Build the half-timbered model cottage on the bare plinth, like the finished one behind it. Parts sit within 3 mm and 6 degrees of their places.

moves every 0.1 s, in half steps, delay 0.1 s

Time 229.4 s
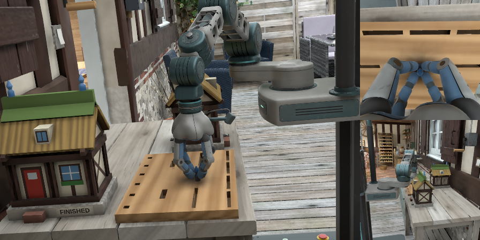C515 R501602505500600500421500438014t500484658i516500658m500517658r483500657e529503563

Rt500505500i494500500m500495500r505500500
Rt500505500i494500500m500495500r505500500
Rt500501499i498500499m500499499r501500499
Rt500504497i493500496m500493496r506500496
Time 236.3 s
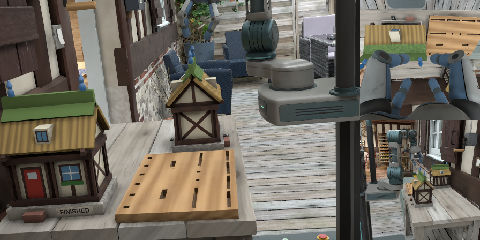C515 R514518581474596495427477436069t500456657i544500657m500544657r456500657e572464636

hold
hold
hold
hold
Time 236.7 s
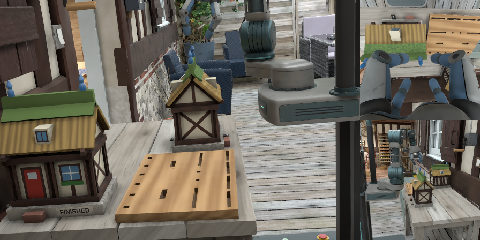C515 R514518581474596496427477436070t500456657i545500657m500544657r456500657e571464635

hold
hold
hold
hold
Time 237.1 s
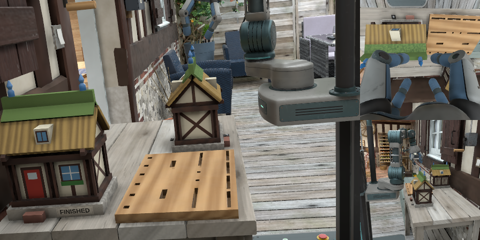C515 R514518581474597496427478436070t500456657i545500657m500544657r456500657e571464635

hold
hold
hold
hold
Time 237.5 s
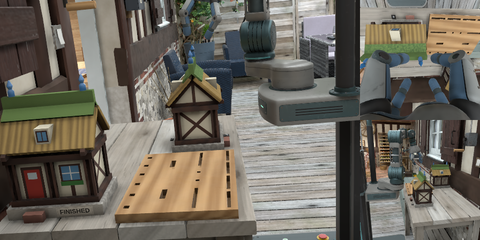C515 R514518581474597496427478436070t500456657i545500657m500544657r456500657e571464635

done
